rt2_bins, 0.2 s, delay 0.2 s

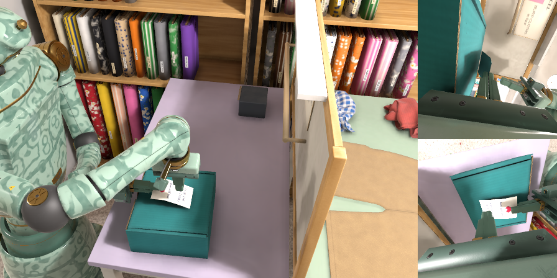R 594 -100 207, -1 16 -99, -100 -6 0, 0. L 514 -64 143, 100 7 -5, 5 1 100, 0. Base. Camera 776 -724 944, -12 74 -66, 99 17 0

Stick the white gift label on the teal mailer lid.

0 129 130 126 127 126 128 255 128 128 126 128 128 128 251 128 128 128
